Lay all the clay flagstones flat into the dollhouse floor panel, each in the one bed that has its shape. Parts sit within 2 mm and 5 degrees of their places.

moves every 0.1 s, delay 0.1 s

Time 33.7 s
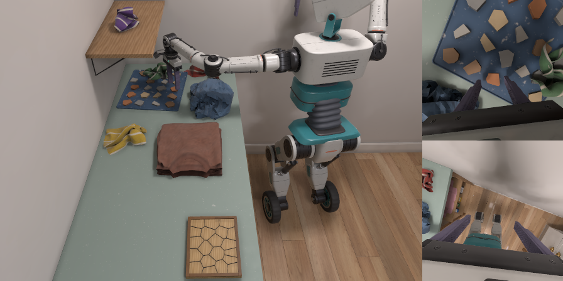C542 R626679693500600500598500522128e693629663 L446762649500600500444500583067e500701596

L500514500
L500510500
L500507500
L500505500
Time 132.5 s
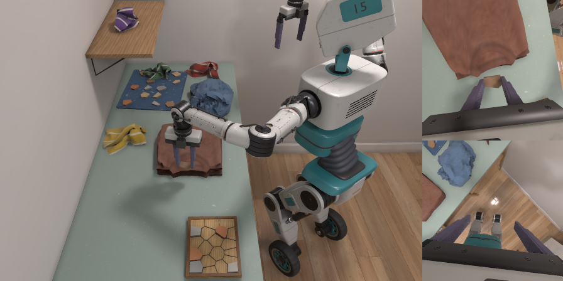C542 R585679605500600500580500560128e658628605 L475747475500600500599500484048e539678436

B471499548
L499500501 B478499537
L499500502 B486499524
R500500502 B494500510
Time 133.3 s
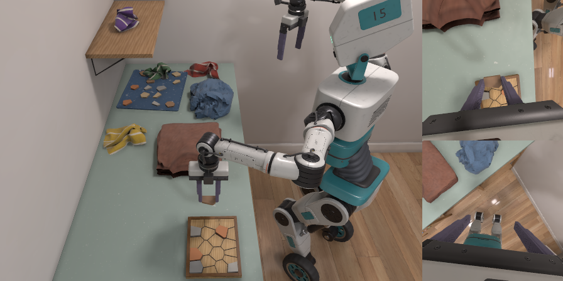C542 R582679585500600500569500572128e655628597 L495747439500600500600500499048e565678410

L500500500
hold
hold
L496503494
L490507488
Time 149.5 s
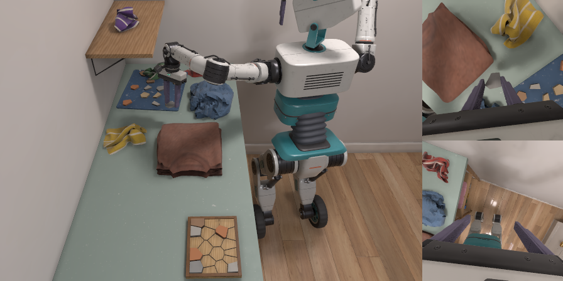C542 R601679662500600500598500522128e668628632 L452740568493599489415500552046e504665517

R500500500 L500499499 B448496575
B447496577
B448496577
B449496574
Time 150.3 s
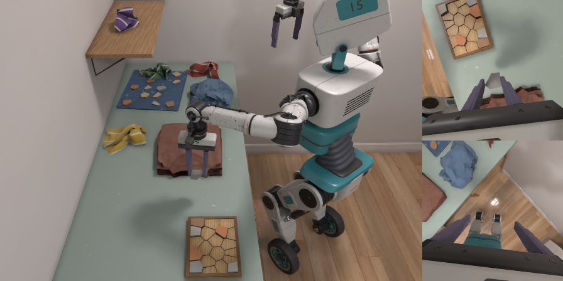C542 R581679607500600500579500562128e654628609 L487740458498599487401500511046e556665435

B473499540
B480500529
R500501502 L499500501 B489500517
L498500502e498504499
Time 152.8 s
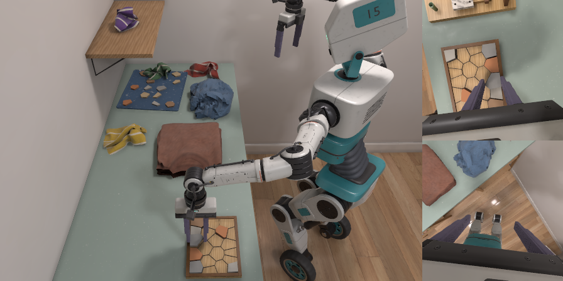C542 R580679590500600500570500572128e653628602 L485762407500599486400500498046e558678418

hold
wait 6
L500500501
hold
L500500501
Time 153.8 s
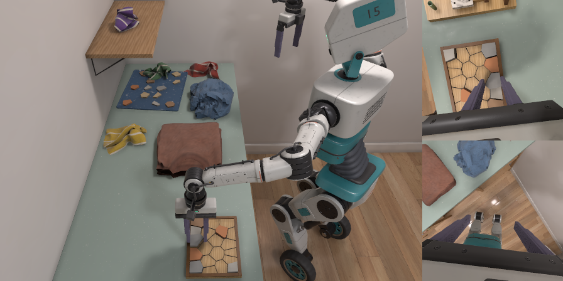C542 R580679590500600500570500572128e653628602 L485762407500599486400500498046e558678418

hold
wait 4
L500502500
L500504500
L500506500
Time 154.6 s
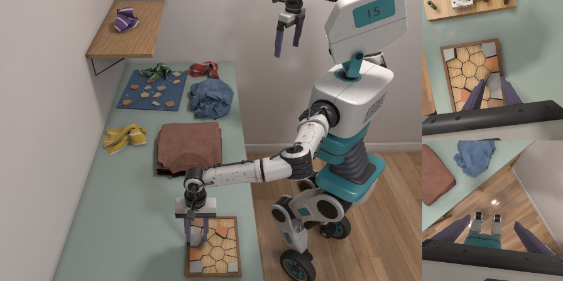C542 R580679590500600500570500572128e653628602 L485762407500599486400500498046e558678418

L500506500
L500504500
L500503500
hold
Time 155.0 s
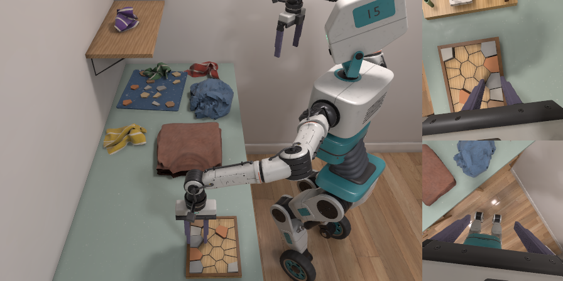C542 R580679590500600500570500572128e653628602 L485765407500599486400500498046e558679418

L500501500
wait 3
L500500500500500500510
L500500500500500500506
hold
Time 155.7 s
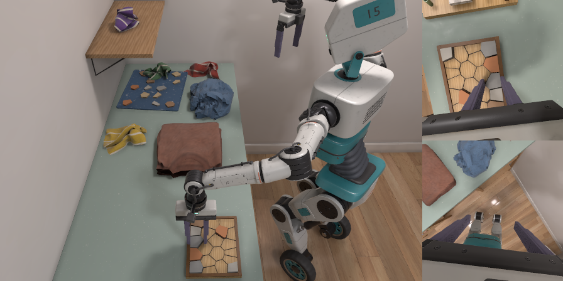C542 R580679590500600500570500572128e653628602 L485765408500599486400500498046e557679418

hold
hold
hold
L500495500
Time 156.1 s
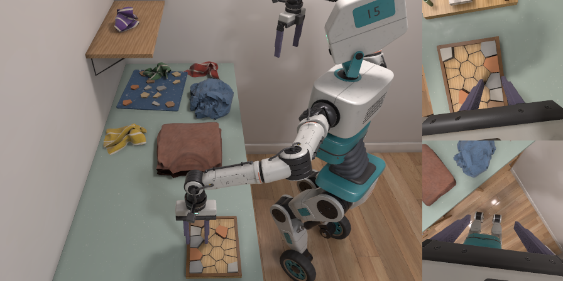C542 R580679590500600500570500572128e653628602 L485765408500599486400500498052e557679418

L500487501
L504479505500505499519
L509473511501514499500
L513471517503523499500
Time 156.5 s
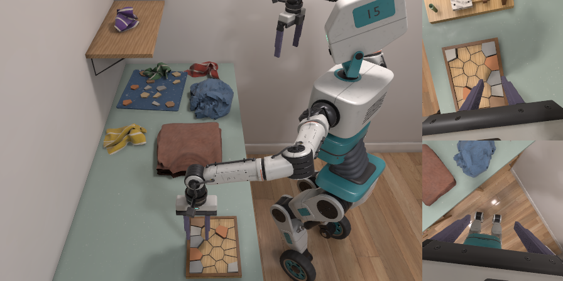C542 R580679590500600500570500572128e653628602 L486759409500599487400500504052e559677417

L517474521504529499500
L519478523504533499500
L519480523503534498500
L519481524503535497500
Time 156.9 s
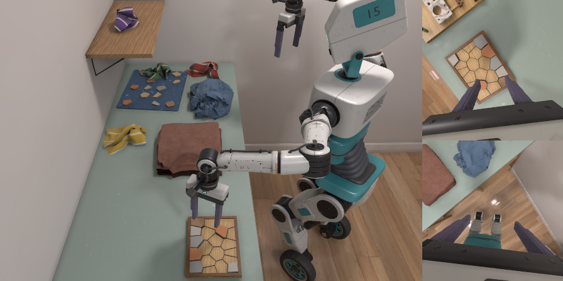C542 R580679590500600500570500572128e653628602 L494748418496600492412500547071e569673415

L520482524503535497500
L521482524503533497500e514504496
L521483523503531497500
L519484522502527497500
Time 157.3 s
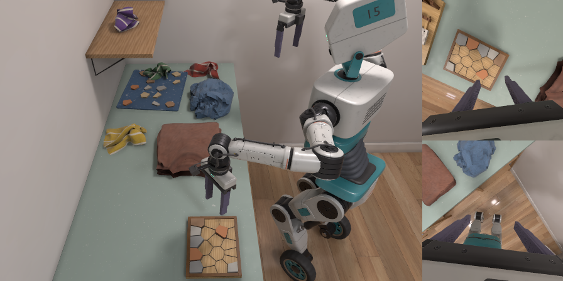C542 R580679590500600500570500572128e653628602 L502739429497600498446500584071e577673413

L518485521501521497500
L515487517501514497500
L512491513501508498500
L507495508
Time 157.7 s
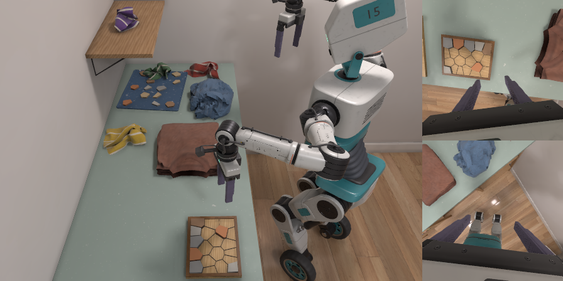C542 R580679590500600500570500572128e653628602 L510733437500600500472500596071e580673413

hold
hold
L500500500
hold
Le499506498
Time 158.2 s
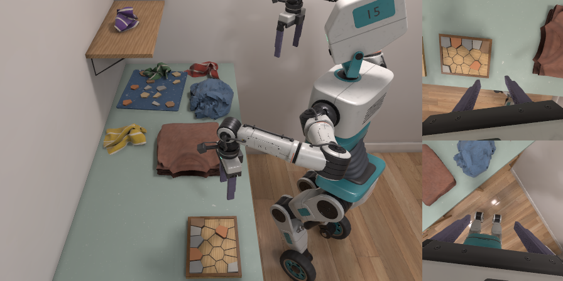C542 R580679590500600500570500572128e653628602 L511732438500600500474500596071e581672413

Le496517495
Le494525494
Le493526495
Le492526496
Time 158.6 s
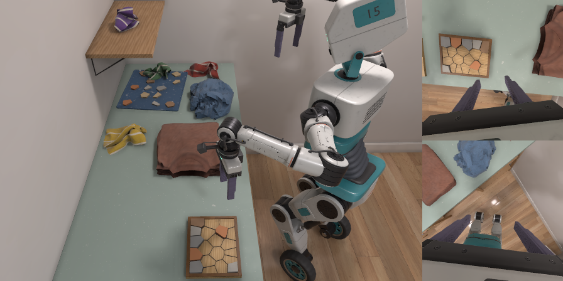C542 R580679590500600500570500572128e653628602 L511732438500600500474500596071e579679411

Le492525497
Le490524499
Le492518500
hold
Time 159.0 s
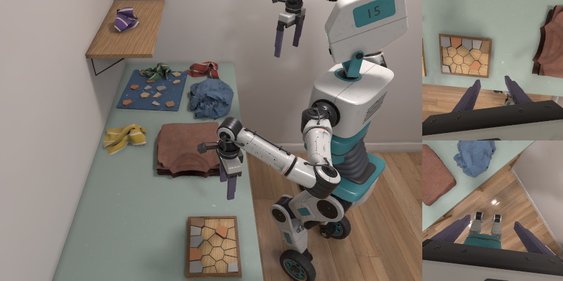C542 R580679590500600500570500572128e653628602 L511732438500600500474500596071e576690410

hold
hold
hold
B502500498
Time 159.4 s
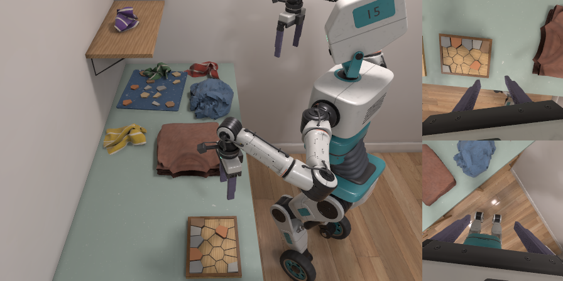C542 R580679590500600500570500572128e653628602 L511732438500600500474500596071e575692410

B508500490
B516500478
L499500502 B525499466
L499500502 B534499456
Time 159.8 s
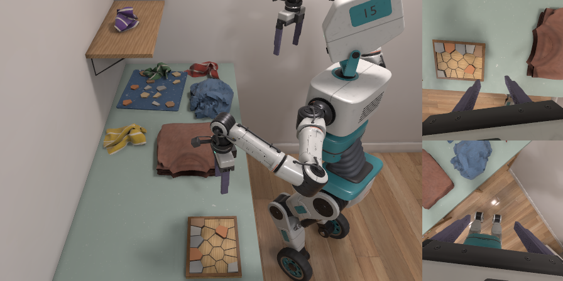C542 R580679596500600500573500568128e653628604 L504732447500600500478500598071e569692414

B542498446
R500501502 L499500501500501500500 B547497438
B552497432
L500499501 B555496427
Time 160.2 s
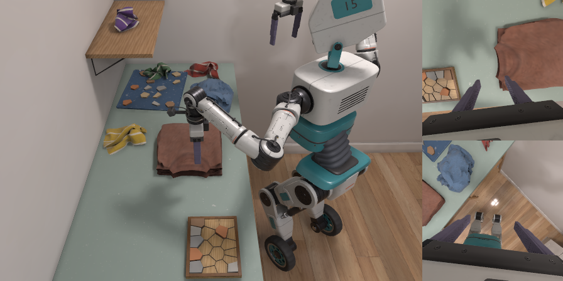C542 R582679620500600500584500555128e655628614 L481732487500600500496500600071e542692440

L500500501 B557496424
B558496423
B557496424
L500500500 B555496427
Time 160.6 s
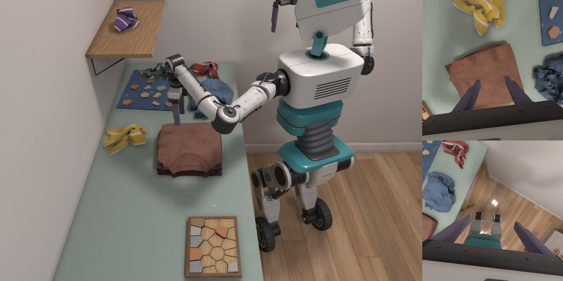C542 R590679651500600500594500534128e660628628 L462732544501600500519500598071e510692484

B551497433
R501499499 B546497440
B539498447
B532498457
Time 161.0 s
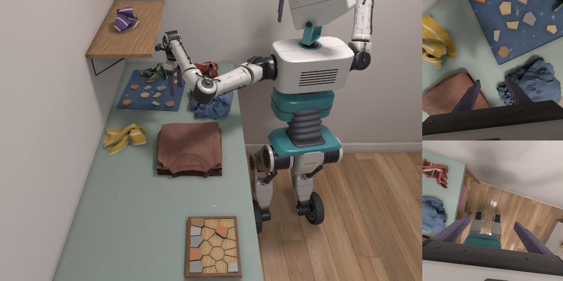C542 R603679675500600500599500515128e668628639 L456732596501600500538500592071e491691530

L500500498 B524499468
R499500499 B516500479
L500500498
L500500498
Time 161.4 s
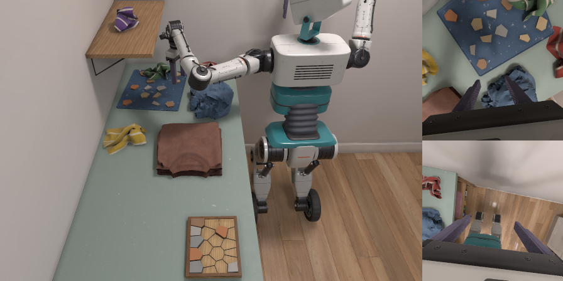C542 R611679685500600500600500506128e672628644 L457732619500600499546500589071e485691554

R499499498
hold
hold
hold
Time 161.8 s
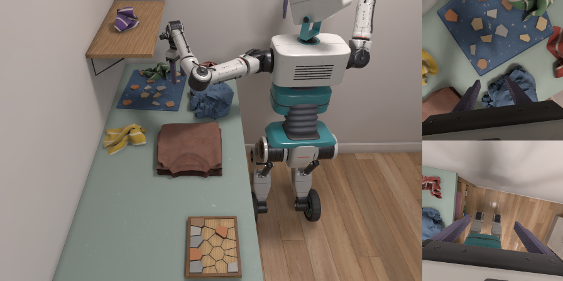C542 R610679684500600500600500506128e672628644 L457732618500600500546500589071e485692553

hold
L499509502e502495498
L497520505e504489496
L496531507e504485497
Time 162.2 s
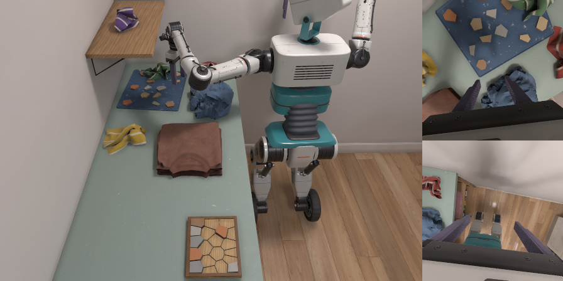C542 R610679684500600500600500506128e672628644 L457735618500600500546500589071e486691553

L494540508e501489501
L490547509e497499504
L482549510e492505510
L468538512e486508519
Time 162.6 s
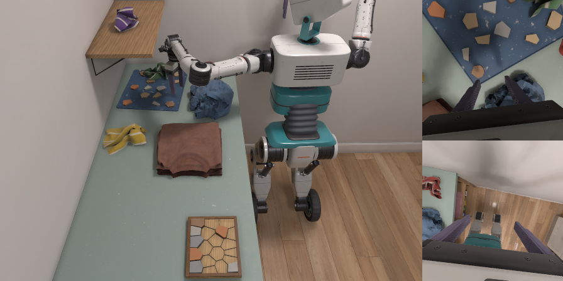C542 R610679684500600500600500506128e672628644 L453753622501600500546500589071e486687554

L454523513
L446508513501501501500
L444498513
L445492513
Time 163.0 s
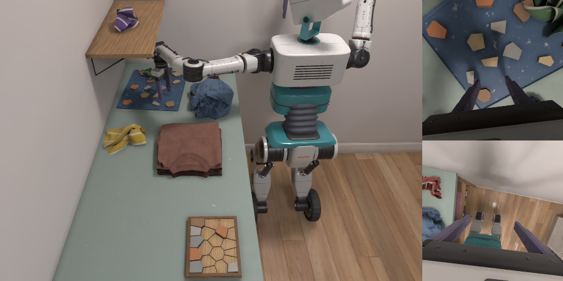C542 R610679684500600500600500506128e672628644 L433762627501600500547499589071e478690566

L449492512
L457495511
L466498509
L477504506
